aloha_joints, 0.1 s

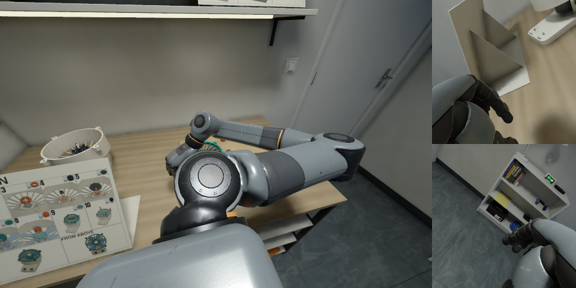R joints -66 102 83 144 84 -67 57, 436 -267 267, -1 0 -100, 100 1 -1, 96, tips 17 -13 122, 29 106 123, 6 107 125, -18 107 121. L joints 87 16 123 131 -118 -67 79, 20 466 116, -7 -2 -100, 94 32 -7, 10, tips 17 -28 124, 25 -64 125, 6 -44 75, -13 -40 67. Torso joints 587. Base. Head 76 40. Camera 71 83 552, 19 75 -64, 97 -24 0
[1.521, 0.283, 2.139, 2.282, -2.062, -1.175, 1.374, 0.10, 0.017, -0.028, 0.124, 0.025, -0.064, 0.125, 0.006, -0.044, 0.075, -0.013, -0.040, 0.067, -1.146, 1.773, 1.455, 2.510, 1.462, -1.166, 0.996, 1.00, 0.017, -0.013, 0.122, 0.029, 0.106, 0.123, 0.006, 0.107, 0.125, -0.018, 0.107, 0.121, 0.587, 0.000, 0.000, 0.000, 1.327, 0.690]

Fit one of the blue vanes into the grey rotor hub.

[1.555, 0.147, 2.228, 2.287, -2.017, -1.217, 1.512, 0.11, 0.017, -0.028, 0.124, 0.025, -0.064, 0.125, 0.006, -0.044, 0.076, -0.013, -0.040, 0.067, -1.143, 1.773, 1.459, 2.509, 1.468, -1.170, 0.995, 1.00, 0.017, -0.013, 0.122, 0.029, 0.106, 0.124, 0.006, 0.107, 0.125, -0.018, 0.107, 0.121, 0.586, 0.000, 0.000, 0.000, 1.327, 0.691]
